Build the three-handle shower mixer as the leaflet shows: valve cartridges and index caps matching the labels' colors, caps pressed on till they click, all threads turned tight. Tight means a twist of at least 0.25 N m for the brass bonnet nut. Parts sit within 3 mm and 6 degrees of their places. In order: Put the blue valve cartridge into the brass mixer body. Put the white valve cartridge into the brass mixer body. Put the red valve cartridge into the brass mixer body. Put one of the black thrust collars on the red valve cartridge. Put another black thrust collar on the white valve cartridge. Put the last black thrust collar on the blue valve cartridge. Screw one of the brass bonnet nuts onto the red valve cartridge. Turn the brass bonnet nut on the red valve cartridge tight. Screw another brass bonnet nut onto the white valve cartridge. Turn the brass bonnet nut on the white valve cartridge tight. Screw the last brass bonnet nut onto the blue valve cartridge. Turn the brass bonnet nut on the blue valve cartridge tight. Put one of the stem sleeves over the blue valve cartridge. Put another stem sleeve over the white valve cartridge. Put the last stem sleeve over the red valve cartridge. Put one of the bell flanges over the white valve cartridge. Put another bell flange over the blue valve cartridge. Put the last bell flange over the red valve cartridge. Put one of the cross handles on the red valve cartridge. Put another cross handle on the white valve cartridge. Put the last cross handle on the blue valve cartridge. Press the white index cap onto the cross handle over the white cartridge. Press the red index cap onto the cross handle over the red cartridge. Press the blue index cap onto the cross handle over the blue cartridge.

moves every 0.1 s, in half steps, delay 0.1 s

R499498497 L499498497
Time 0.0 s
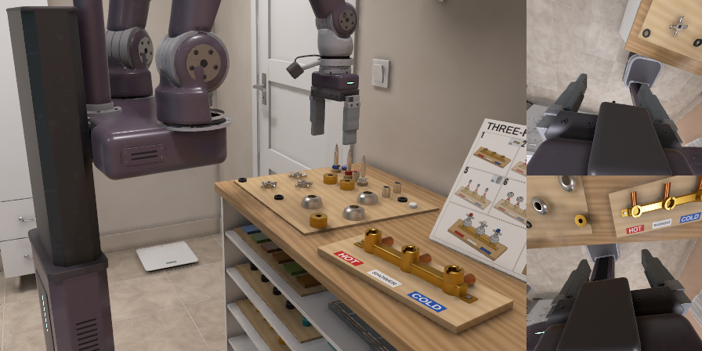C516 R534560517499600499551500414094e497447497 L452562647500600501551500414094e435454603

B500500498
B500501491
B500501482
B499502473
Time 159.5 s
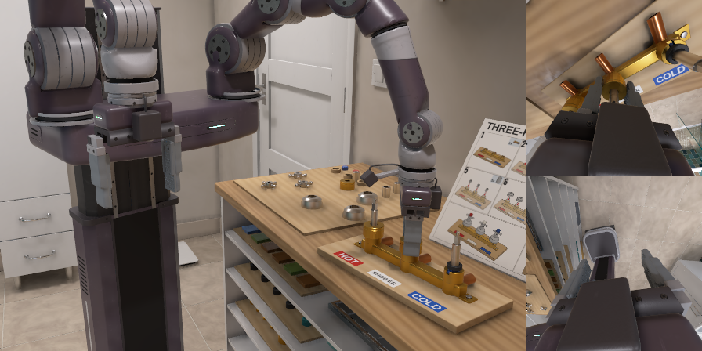C516 R455560427499600501423500436094e430448461 L569607483500600500469500405042e541489504

L498500502500608500500
L498500502500610500500
L498500502500610502500
L498500502500610502500
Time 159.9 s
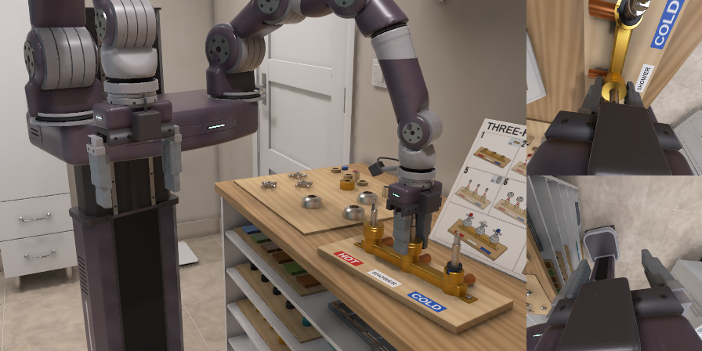C516 R455560427499600501423500436094e430448461 L569607483501600500410500457042e541489504

L498498502500610502500
L498498502500610502500
L498498502500610502500
L498500502500608502500
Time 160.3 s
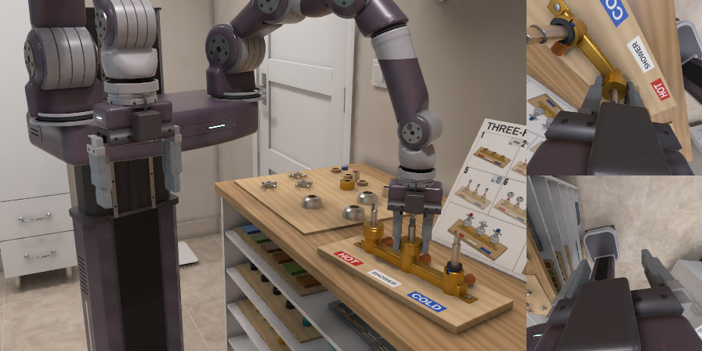C516 R455560427499600501423500436094e430448461 L569607483501600500407501537042e541489504

L498500502502610502500
L498500502502610502500
L498498502502602502500
L498498502502564502500
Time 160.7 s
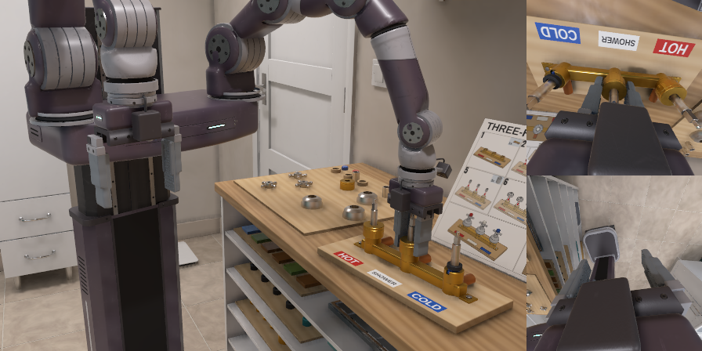C516 R455560427499600501423500436094e430448461 L569607483501600500462501593042e541489504

L498498502502522500500
L498498502502504500500
hold
hold
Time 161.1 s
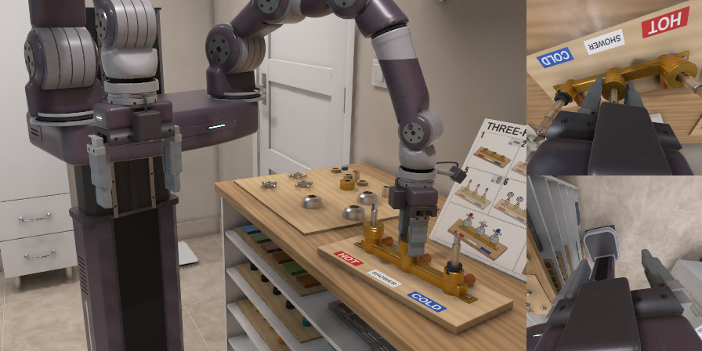C516 R455560427499600501423500436094e430448461 L569607483500600500490500600042e541489504

L498498502502500500511
hold
hold
L498498502500500500500
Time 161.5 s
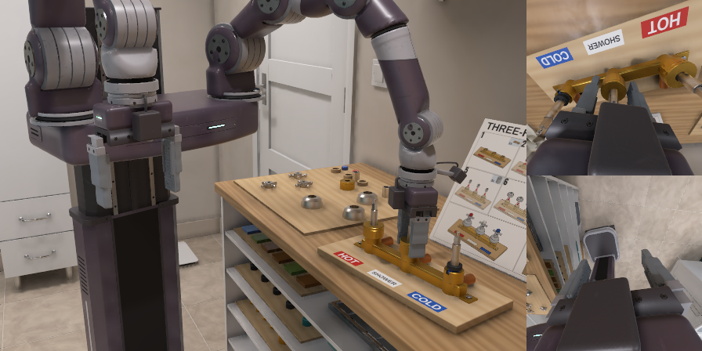C516 R455560427499600501423500436094e430448461 L569607483500600500490500600053e541490504

L498498502500492500500
L498498502500456500500
L500498500500416498500
L500498500500394498500
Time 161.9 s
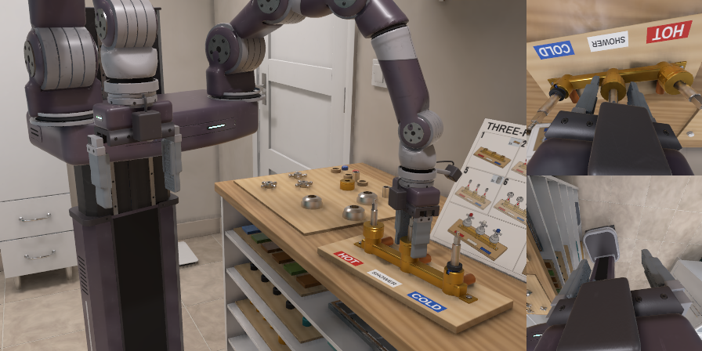C516 R455560427499600501423500436094e430448461 L569607483500600500469500595053e541490504

L498498500500390500500
L498498502500390500500
L498498502500390500500
L498498502500390500500
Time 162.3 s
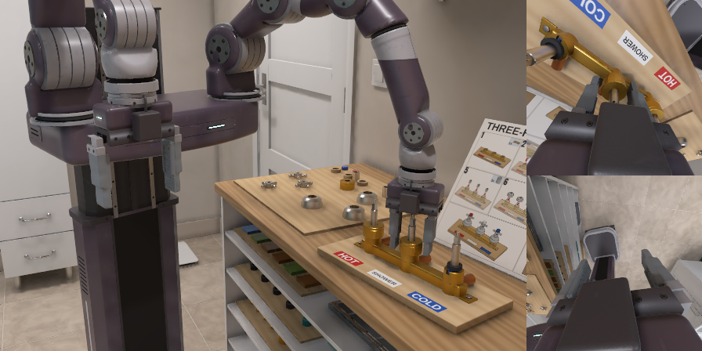C516 R455560427499600501423500436094e430448461 L569607483500600500409500542053e541490504

L498500502502390500500
L498500502502392500500
L498498500500392498500
L498496500500392498500
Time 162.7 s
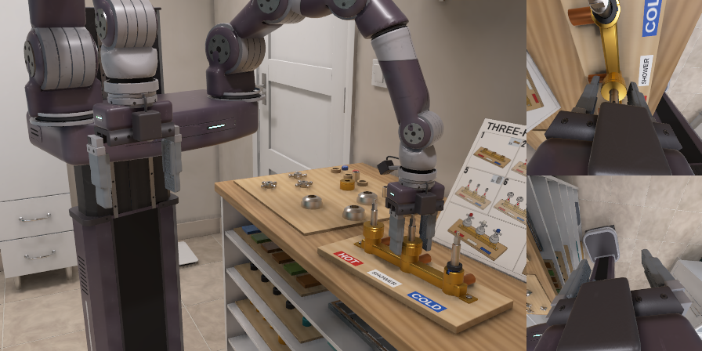C516 R455560427499600501423500436094e430448461 L569607483500600500407500463053e541490504

L498498502500392500500
L498498502500392500500
L498498502500390498500
L500498500500390498500
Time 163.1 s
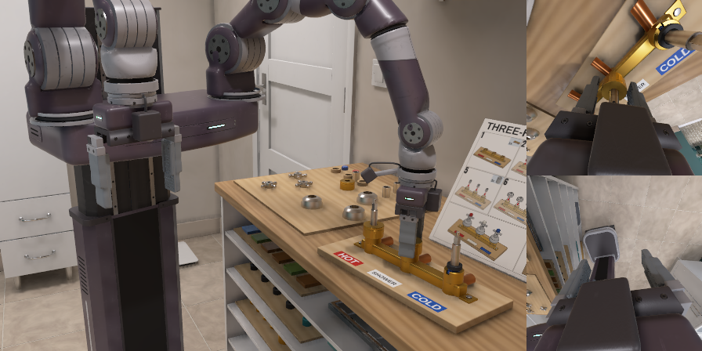C516 R455560427499600501423500436094e430448461 L569607483500600500463500407053e541490505

L500498500500390500500
L498498502500392500500
L498498502500392498500
L498498500500392498500
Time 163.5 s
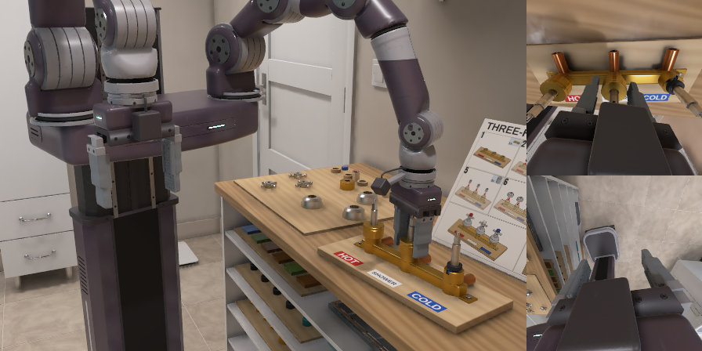C516 R455560427499600501423500436094e430448461 L569607483500600500542500409053e541490505

L498498500500390500500
L498498502500390500500
L500498502500392498500
L500498502500392498500
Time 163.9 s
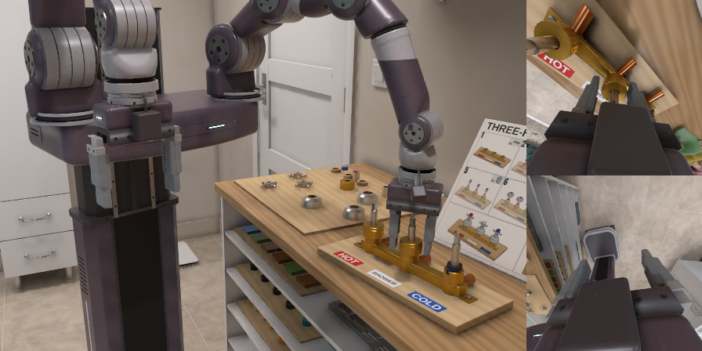C516 R455560427499600501423500436094e430448461 L569607483500600500595500469053e541490505

L498498500500390498500
L498498500500390498500
L498498502500398498500
L498498502500436500500
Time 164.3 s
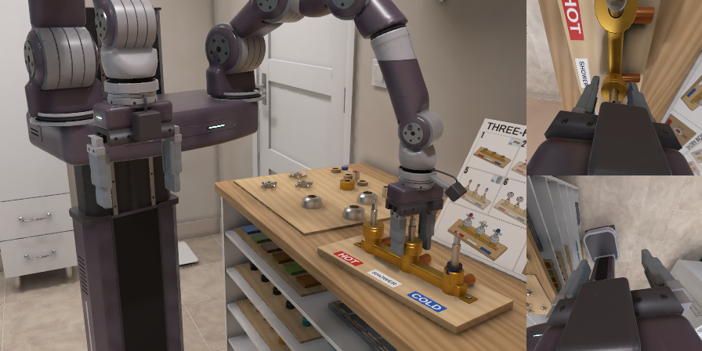C516 R455560427499600501423500436094e430448461 L569607483500600500588500547053e540490505

L498498502500478500500
hold
L498498502500500500460
L498498500500500500460
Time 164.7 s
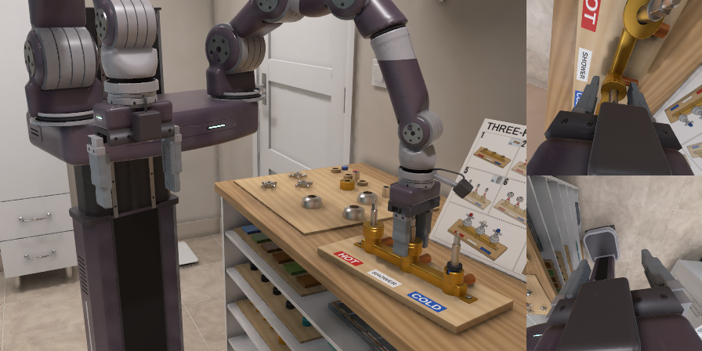C516 R455560427499600501423500436094e430448461 L569607483500600500578500563053e540490505

L498498500500502500460
L498498500500502500490
L500498500500508500490
L500498500500544500490
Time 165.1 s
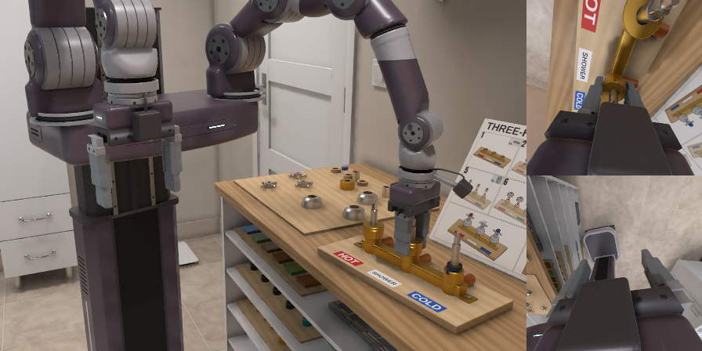C516 R455560427499600501423500436094e430448461 L569607483500600500578500562042e540490505

L500498500500586500500
L498498500500606500500
L498498500500610502500
L498498500500610502500
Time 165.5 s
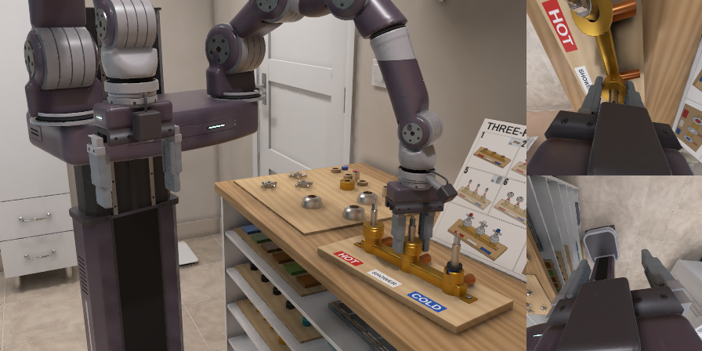C516 R455560427499600501423500436094e430448461 L569607483500600500600500505042e540490505

L498498500500610502500
L498498500500610502500
L498498500500610502500
L496498500500610502500
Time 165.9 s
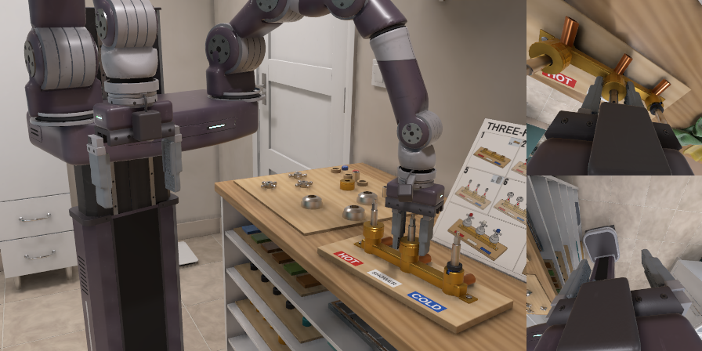C516 R455560427499600501423500436094e430448461 L569607483501600500572499431042e540490505

L496498502500610502500
L496498502502608502500
L496498502502608502500
L496498502502610502500
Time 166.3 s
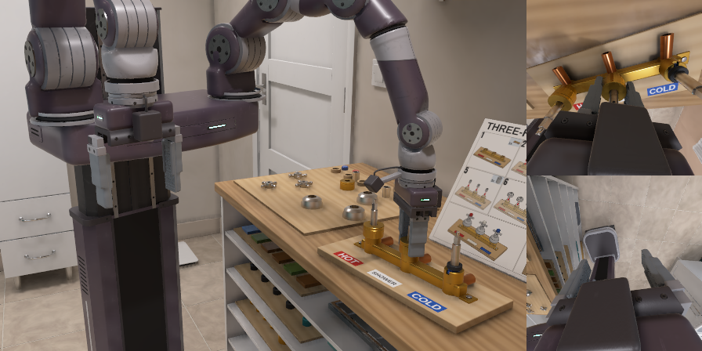C516 R455560427499600501423500436094e430448461 L569607483501600500499500400042e540490505

L496498502502610502500
L496498502502610502500
L496498502502610500500
L498498502500610500500
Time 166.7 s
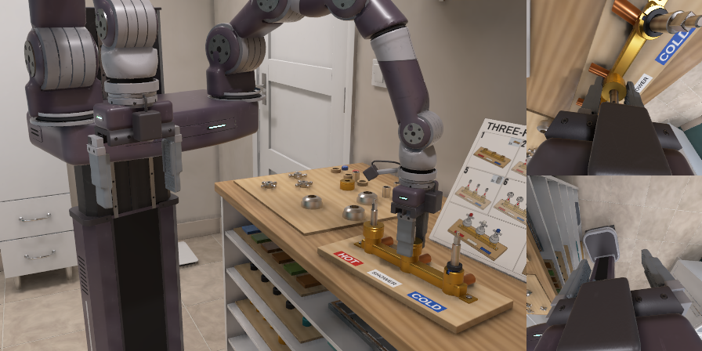C516 R455560427499600501423500436094e430448461 L569607483500600500427500432042e540490505

L498498502500610500500
L498498504500610500500
L498498504500610502500
L498498504500610502500
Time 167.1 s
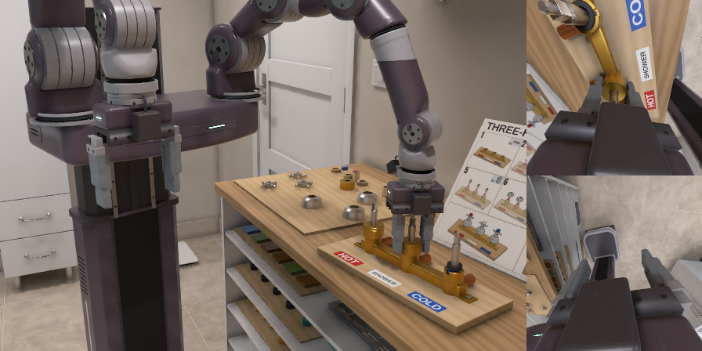C516 R455560427499600501423500436094e430448461 L569607483501600500400501507042e540490505

L498498504500610502500
L498498502500610502500
L498498502500608502500
L498498502502610502500
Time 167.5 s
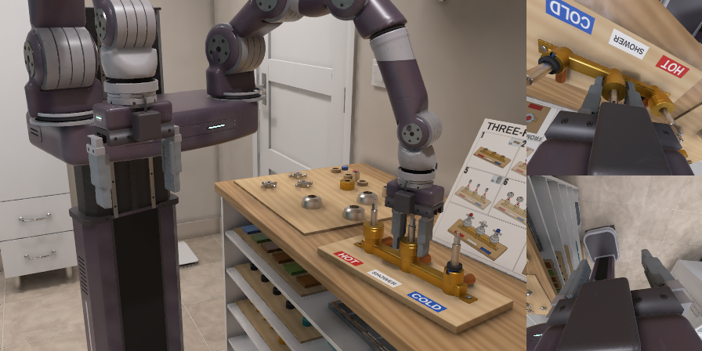C516 R455560427499600501423500436094e430448461 L569607483501600500437501577042e540490505

L500498502502602502500
L500498502502564500500
L500498502502524500500
hold
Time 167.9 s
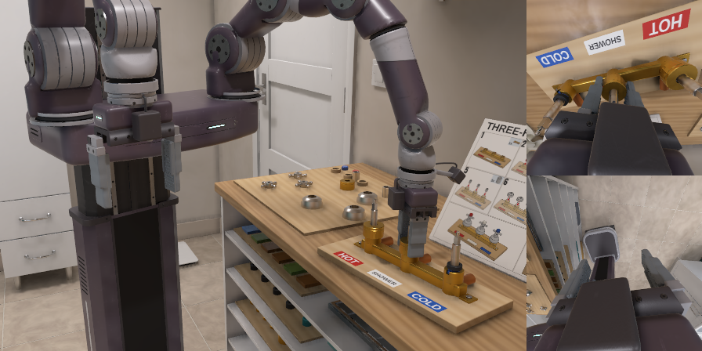C516 R455560427499600501423500436094e430448461 L569607483500600500490500599042e540490505

hold
L500498502502498500512
hold
hold
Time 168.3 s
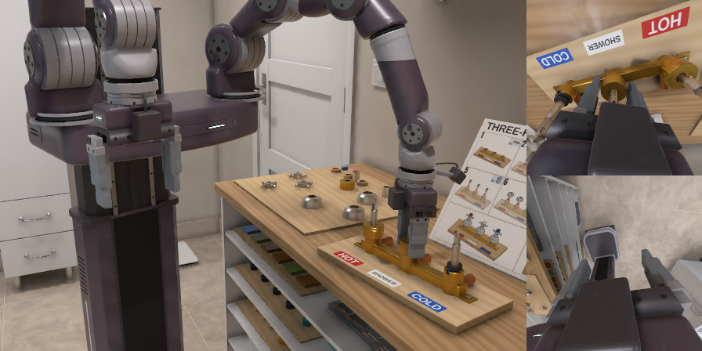C516 R455560427499600501423500436094e430448461 L569607483500600500490500600054e540490505

hold
L498498502500494500500
L498498502500456500500
L498498502500414498500
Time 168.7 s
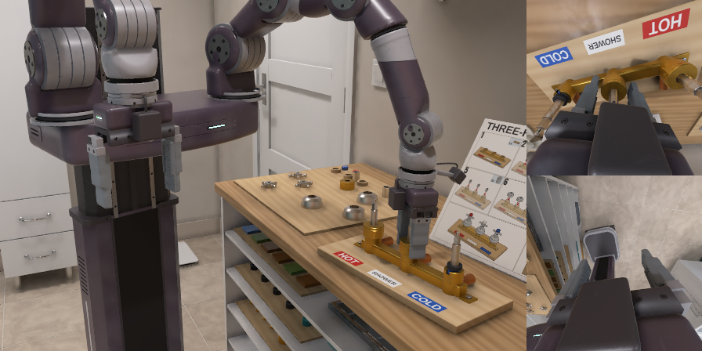C516 R455560427499600501423500436094e430448461 L569607483500600500485500599054e540490505

L498498500500394498500
L498498500500392500500
L498498502500390500500
L498498502500390498500
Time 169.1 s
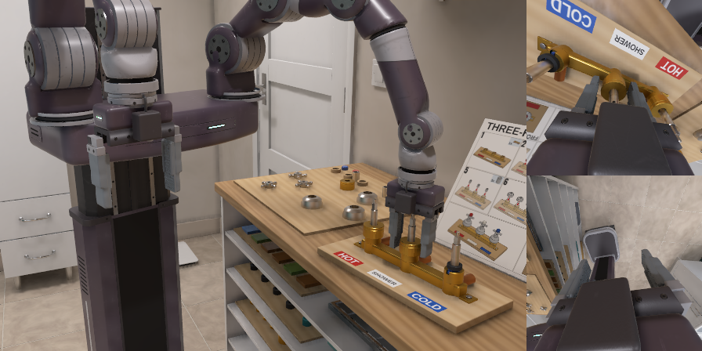C516 R455560427499600501423500436094e430448461 L569607483500600500420500560054e540490505

L498498502500390498500
L498498502500390500500
Re500502498 L498498502500392500500e507500495
L498498502500392500500
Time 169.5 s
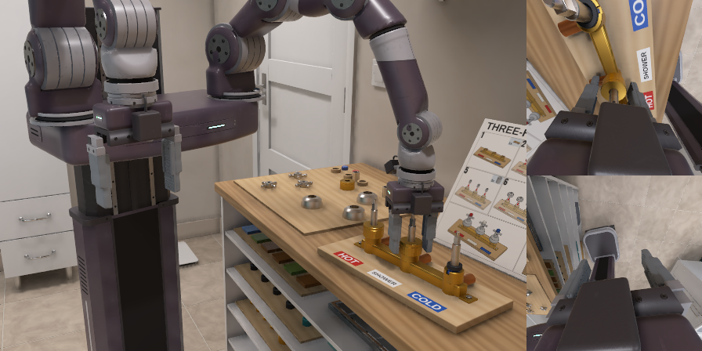C516 R455560427499600501423500436094e430448461 L569607483500600500401500483054e540490505

L498498500500390500500
L498500502500390500500
L498498502500392500500
L500498502500390500500
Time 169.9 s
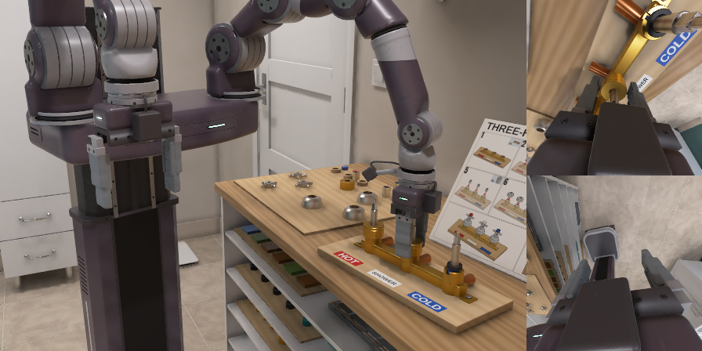C516 R455560427499600501423500436094e430448461 L569607483500600500445500417054e541490504

L500498500500390500500
L498498500500390500500
L498498500500392498500
L498498502500392498500
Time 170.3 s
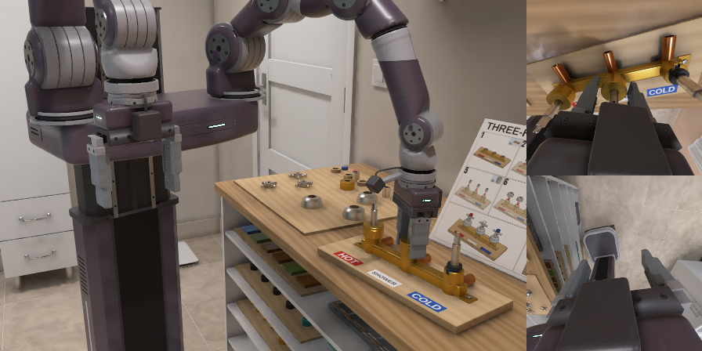C516 R455560427499600501423500436094e430448461 L569607483500600500523500403054e541490504

L498498502500390500500
L498498502500390500500
L498498500500390498500
L498498500500392498500
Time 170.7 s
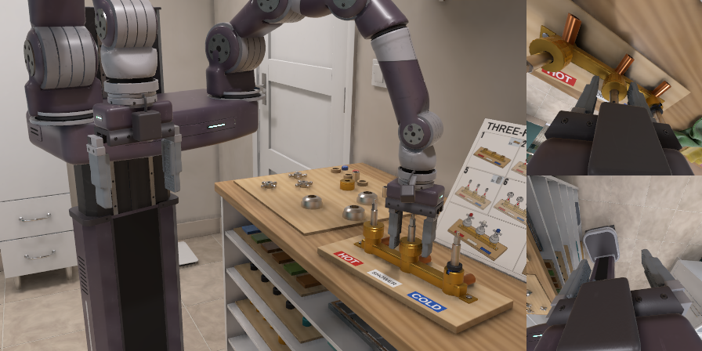C516 R455560427499600501423500436094e430448461 L569607483500600500587500450054e541490505

L498498502500392500500
L500498502500392500500
L500498502500390498500
L498498502500398498500
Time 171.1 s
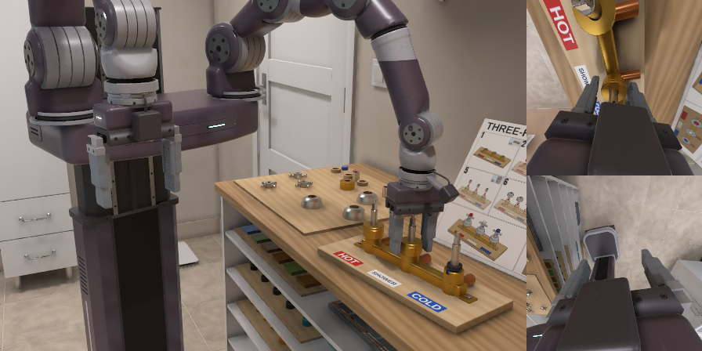C516 R455560427499600501423500436094e430448461 L569607483500600500596500529054e541490505

L498498502500436500500
L498498500
hold
L498498502500500500460
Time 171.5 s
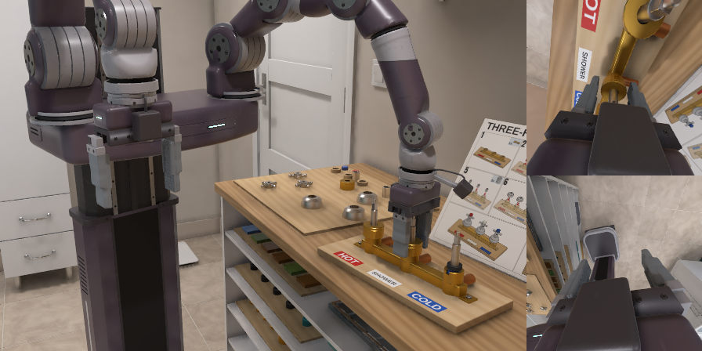C516 R455560427499600501423500436094e430448461 L569607483500600500578500563054e541490505

L498498502500500500460
L498498502500500500460
L498498502500502500490
L498498502500508500490
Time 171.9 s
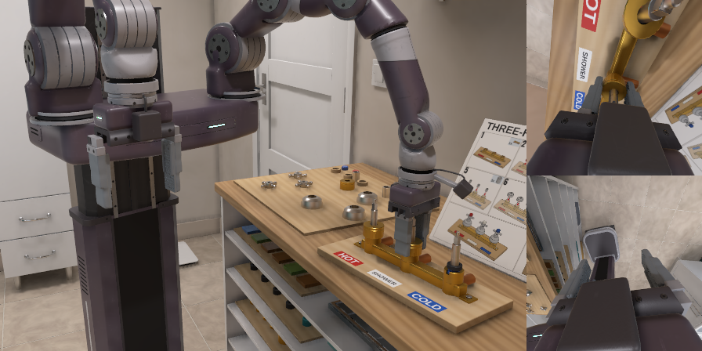C516 R455560427499600501423500436094e430448461 L569607483500600500578500563042e541490505

L498498502500546500490
L498498502500586500500
L498498502500604500500
L498498502500608500500
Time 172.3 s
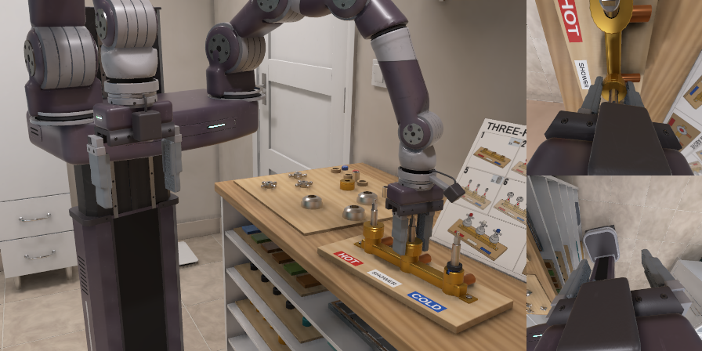C516 R455560427499600501423500436094e430448461 L569607483500600500597500525042e541490505

L498498502500610500500
L498498502500610502500
L498498502500610502500
L498498502500610502500
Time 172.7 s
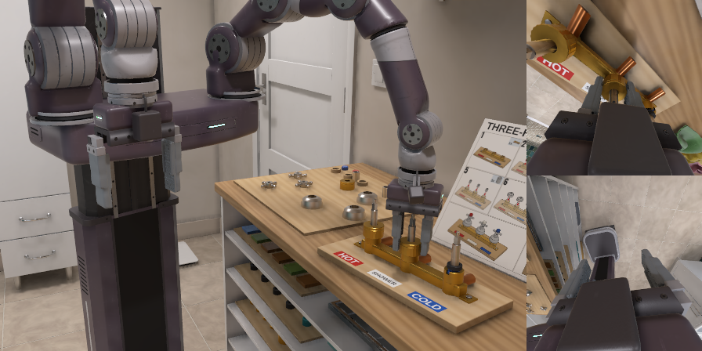C516 R455560427499600501423500436094e430448461 L569607483501600500585500447042e541490505

L498498502500610502500
L498498502500610502500
L498498502500608502500
L498498502500610502500
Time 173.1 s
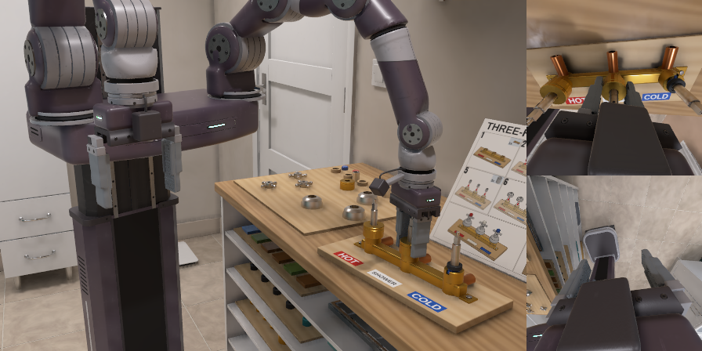C516 R455560427499600501423500436094e430448461 L569607483501600500519500402042e541490505

L498498502500610502500
L498498502500608502500
L498498502500608500500
L498498502500610500500
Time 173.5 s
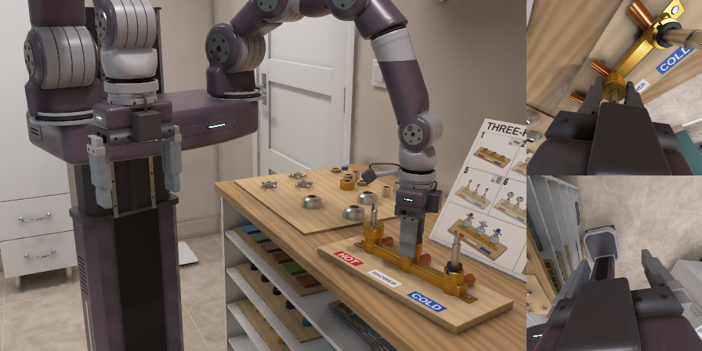C516 R455560427499600501423500436094e430448461 L569608483500600500442500418042e541490505

L498498502500610502500
L498498502500610502500
L498498502500610502500
L498498502500608502500
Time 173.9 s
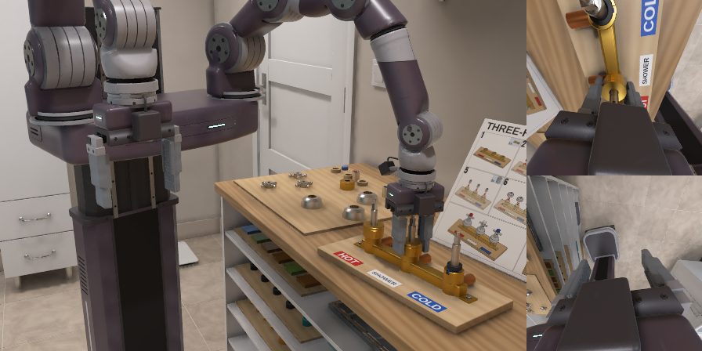C516 R455560427499600501423500436094e430448461 L569608483501600500401501487042e541490505

L498498502500608502500
L498498502500610502500
L498498502500610502500
L498498502502610502500
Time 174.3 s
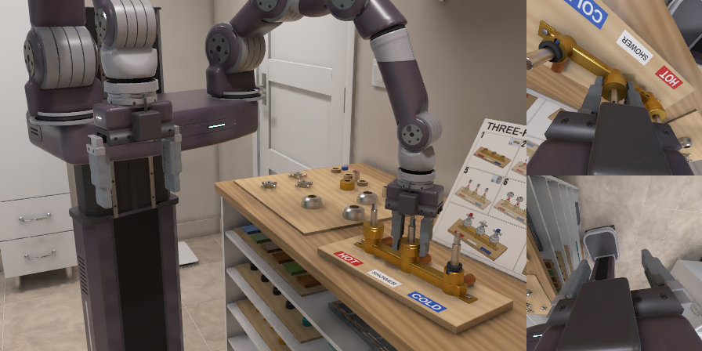C516 R455560427499600501423500436094e430448461 L569608483501600500422501563042e540490505

L498498502502610502500
L498498502502604502500
L498498502500566500500
L498498502498526500500
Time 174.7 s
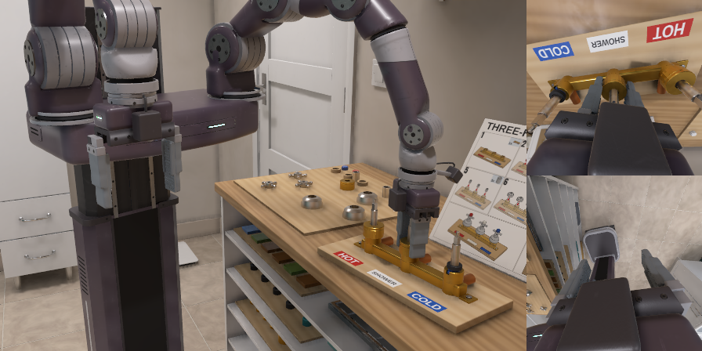C516 R455560427499600501423500436094e430448461 L569608483500600500485500599042e540491505

hold
hold
L500498502502548500500
L500500502500584500500
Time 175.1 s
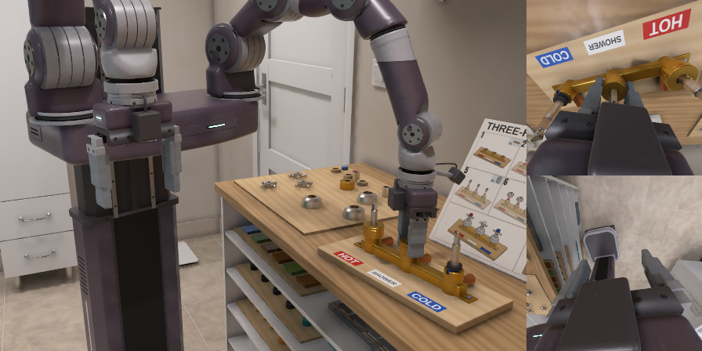C516 R455560427499600501423500436094e430448461 L569608483500600500492500600042e541490505

L498500502500564500500
L500498502502526500500
hold
hold
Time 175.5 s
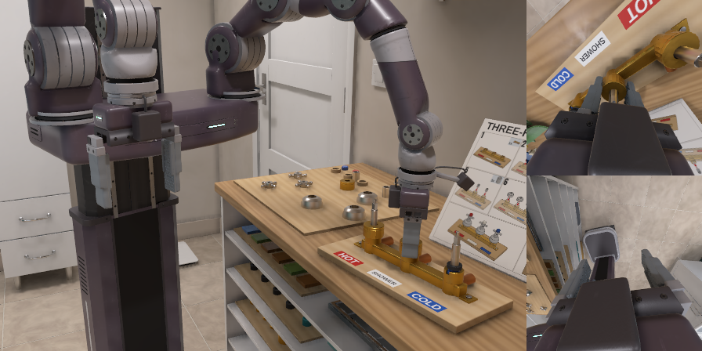C516 R455560427499600501423500436094e430448461 L569608483500600500529500596042e541490505

L500498500500502500515
hold
hold
L498498502
